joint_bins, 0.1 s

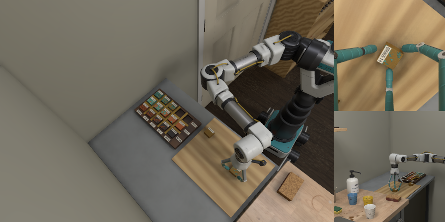R joints 93 35 -83 102 89 -97 74, 611 -111 33, 0 0 -100, 99 -12 0, 55, tips 0 -34 199, 30 17 199, -29 17 199. Torso joints 288. Base. Camera 965 -90 1145, -33 -37 -87, -61 79 -11

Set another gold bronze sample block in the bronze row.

128 128 128 128 128 128 128 76 128 130 128 126 127 128 130 127 128 128 128 128 128
